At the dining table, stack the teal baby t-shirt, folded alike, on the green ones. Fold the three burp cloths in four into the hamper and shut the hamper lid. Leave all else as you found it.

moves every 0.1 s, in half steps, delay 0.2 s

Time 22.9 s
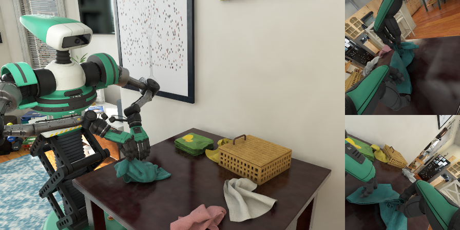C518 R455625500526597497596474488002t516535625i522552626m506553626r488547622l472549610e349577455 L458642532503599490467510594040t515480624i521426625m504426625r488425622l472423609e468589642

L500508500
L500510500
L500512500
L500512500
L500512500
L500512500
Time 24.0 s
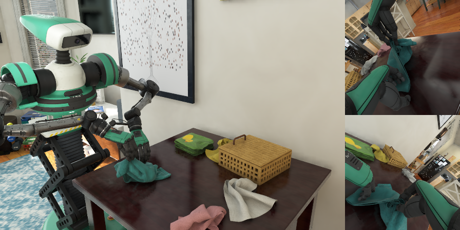C518 R455625500526597497596474488002t516535625i522552626m506553626r488547622l472549610e349577455 L458647532503599490467510594040t515480624i521426625m504426625r488425622l472423609e467591642

L500512500
L500502500
hold
hold
hold
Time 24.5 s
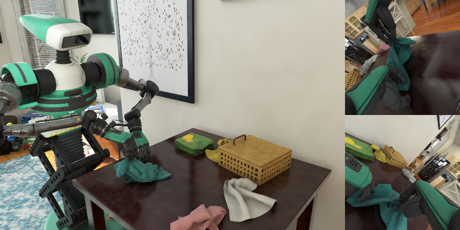C518 R455625500526597497596474488002t516535625i522552626m506553626r488547622l472549610e349577455 L458648532503599490467510594040t515480624i521426625m504426625r488425622l472423609e467592642

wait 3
Lt499500500
hold
hold
L500504500
L500508500t500500501
hold
Lr500503500l500503500
Lt501492499i500504500m500503500r500507500l500506500
Lt502483496i500509499m500505499l500506500
Lt502478494i500511498m500506499
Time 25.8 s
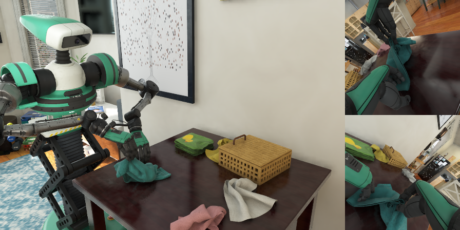C518 R455625500526597497596474488002t516535625i522552626m506553626r488547622l472549610e349577455 L458648531503599490467510594039t515480625i521426625m504426625r488425622l472423609e467592642

Lt501484496i500509498m500506499r500503500l500504500
Lt499510503i500496501m500500501r500501500l500501500
L500504500t499513504i500496502m500501501
L500506500r500501500l500501500
Lt499503501i500502500m500503500r500502500l500502500
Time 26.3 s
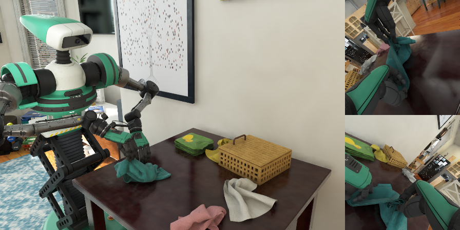C518 R455625500526597497596474488002t516535625i522552626m506553626r488547622l472549610e349577455 L458649531503599490467510594013t516462621i521436624m504433624r488433622l472431609e466592642

L500508502t500500501m500501500r500504500l500505500
Lt501489497i500507498m500503499r500504500
Lt502479493i500512497m500506498r500503500
Lt502479492i499512497m500507498r500502500l500502500
Lt500494498i500504499m500503499r500502500l500502500
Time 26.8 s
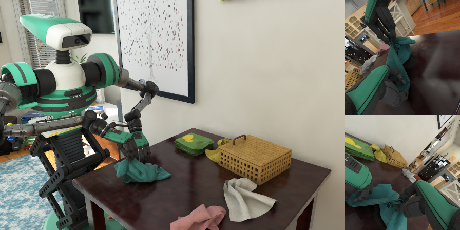C518 R455625500526597497596474488002t516535625i522552626m506553626r488547622l472549610e349577455 L458649532503599490467510594011t516462622i521438624m504435625r488437622l472435609e466592642

L500506500t500503503i500501500m500501501r500503500l500503500
Lt499509504i500499500m500499501r500503500l500503500
Lt500509504i500498501r500503500
Lt500507502m500499501r500503500l500502500
Lt500506502r500502500
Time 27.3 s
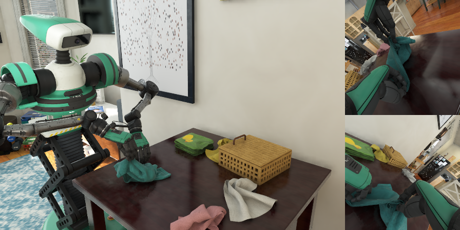C518 R455625500526597497596474488002t516535625i522552626m506553626r488547622l472549610e349577455 L458649531503599490467511594000t516456621i521442623m504440624r488441622l472439609e466593642

L500508502t500507502i500498501r500499500l500499500
Lt499508503i500499501m500501501r500497500l501498500
Lt500502501m500500501r500499500l501500500
Lt501492497i500504498m500502499r500501500
L500508502t502484494i500509497m500505498r500503500l500502500
Lt502480491i499512496m500506498
Lt503479488i499513494m500507497
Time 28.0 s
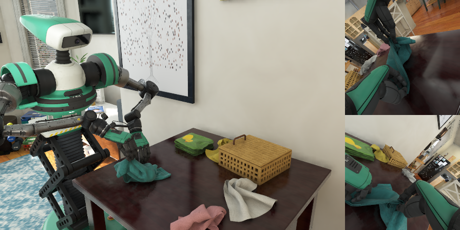C518 R455625500526597497596474488002t516535625i522552626m506553626r488547622l472549610e349577455 L458649531503599490467511594002t516458621i521442624m504440625r488441622l473439609e466593642

Lt504479488i499515494m500506498r500501500l500502500
Li499516493r500501500
Lt505481489m501505498r500502500l500502500
L500502500500500500500t501511506i501499501m500499502r500503500l500503500
Lt501509506i502501501m500501502r500505500l500505500
Lt501507505i502502501r500505500l500505500
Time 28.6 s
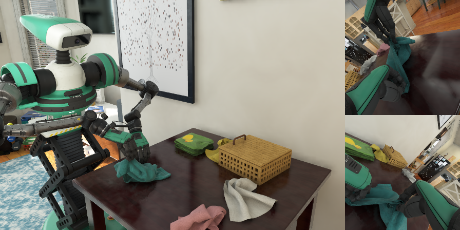C518 R455625500526597497596474488002t516535625i522552626m506553626r488547622l472549610e349577455 L458649531503599490467511594000t514448618i519443624m504445623r488445622l473443609e466593642

Lt500502502i501503500m500503501r500505500l500505500
Lt500500501i500505500m500504500r500504500l500504500
Lt500499501i500506500m500505500
Li500507500m500505500
Li500508498m500506499
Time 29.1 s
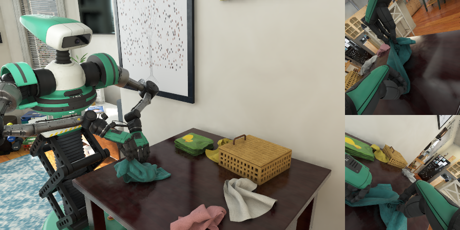C518 R455625500526597497596474488002t516535625i522552626m506553626r488547622l472549610e349577455 L458649531503599489467511594000t515454624i521444626m504447625r488452622l472450609e466592642

Lt501493497i499510497
Lt503476490i498517493m501509496
Lt505462480i497523489m502512493
Lt506460477i495523488m502512493
L500506502t506467480i494519490m502511494
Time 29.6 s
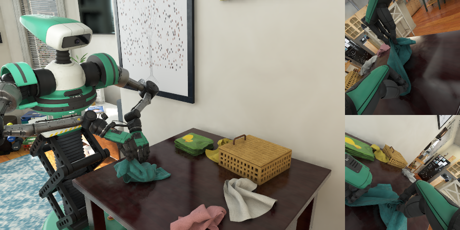C518 R455625500526597497596474488002t516535625i522552626m506553626r488547622l472549610e349577455 L458649531503599489467511594000t515451624i525451625m503452625r488453622l472451609e466592642

L500502502502498500500t507470482i496520490
L500498500t505479488i497514493m501505497r499496501l499496501
L500494498502498500500t502506500i500497499m500493499r499483501l497485502
L500490498502496500500t501531504i499478501m500473502r499473500l499474501
L500490500504496501500t501536504i498473501m500475502r500475499
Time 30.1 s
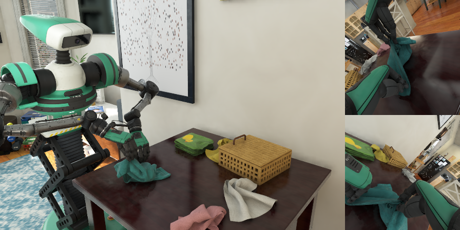C518 R455625500526597497596474488002t516535625i522552626m506553626r488547622l472549610e349577455 L458648531503599490466510593000t514444621i524452625m503453624r487450622l472449610e466593642

L500492500504496501500t501535506i499478502m499476502r501486499
L500494498502496500500t500522501i498487500m501489499r501494499l502492498
L500496498502494500500t500510500
L500496498504492503500m501498500
L503498496504490503500
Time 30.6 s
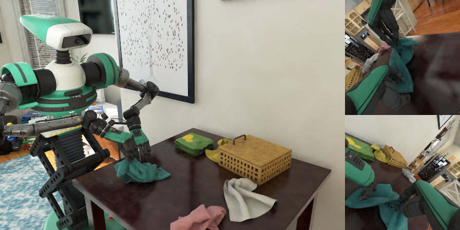C518 R455625500526597497596474488002t516535625i522552626m506553626r488547622l472549610e349577455 L458646531503600493462508592041t515480624i521425626m504424625r487423622l472422610e467593640

L505500495504490501500
L507500493506488501500
L509500494506488503500
L510500492504490503500
L510502492504490503500
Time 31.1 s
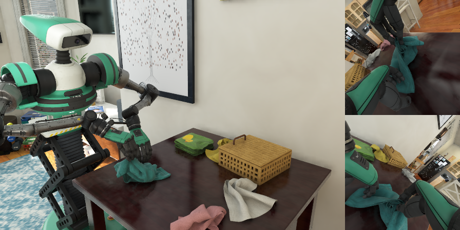C518 R455625500526597497596474488002t516535625i522552626m506553626r488547622l472549610e349577455 L460645530502600498453503588046t515484625i521423626m504423625r487422621l472420609e467596637

L507502493502492500500
L507502495502494500500
L505502497502496500500
hold
hold
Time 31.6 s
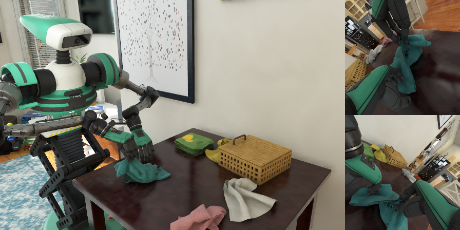C518 R455625500526597497596474488002t516535625i522552626m506553626r488547622l472549610e349577455 L462644528500600500447500585046t515484625i521423626m504423625r487422621l472420609e467599633

hold
L498500498t500497500i500503500m500502500r500502500l500503500
L499496496t500495500i500502500m500501500r500506500l500507500
L497494493t500488498i500505499m500502499r500506500
L497494491t500498500i500502500m500501500r500502500l500502500
L498498489t500503500i501500500m500501500r500498500l500497500
L498502487502500502500i500498501
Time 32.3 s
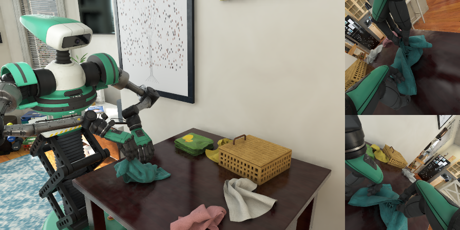C518 R455625500526597497596474488002t516535625i522552626m506553626r488547622l472549610e349577455 L462644527500600500446500584040t515480625i521425626m504424625r487426621l472425609e467600632

L496506487504500503500i500499500
L496510489
L497510491502500502500
L499508494
hold
